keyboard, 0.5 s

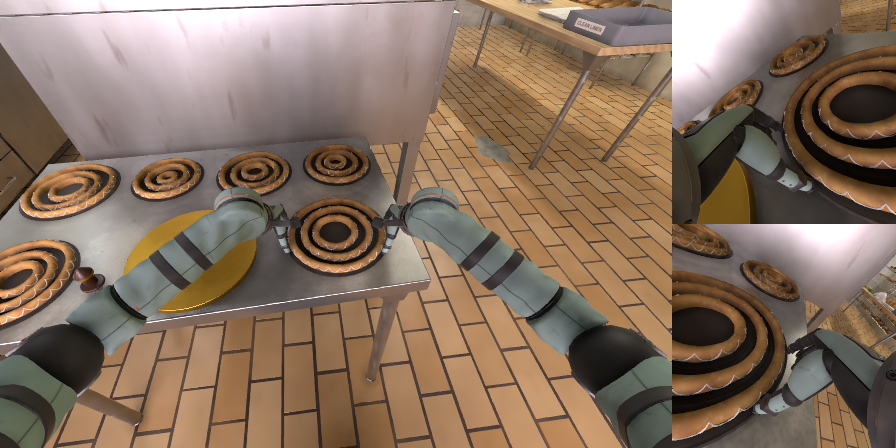R 113 504 448, -26 96 4, 13 -1 99, 53, tips 13 -5 104, 13 84 105, 5 37 62. L -111 504 448, 25 97 4, 12 1 -99, 52, tips 12 5 104, 12 -82 106, 5 -37 63. Base. Head 0 33. Camera 517, 0 72 69, 100 0 0

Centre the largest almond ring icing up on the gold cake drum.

R> a7 r6 w1 x2 thumb 0 3 1 index 0 -3 0 L> d8 r6 w1 x1 thumb 1 -1 1 index 0 -1 -1
